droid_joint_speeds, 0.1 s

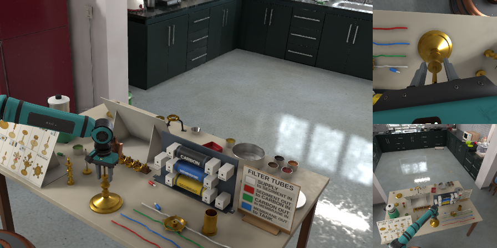R joints 28 -3 109 0 73 -63, 555 -263 139, 0 0 -100, -57 82 0, 41. Base. Camera -71 -1615 1173, 54 70 -46, 81 -59 5

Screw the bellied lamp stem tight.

[0.00, -0.01, 0.01, 0.00, 0.00, -0.18, 0.62, 0.000, 0.000, 0.00]
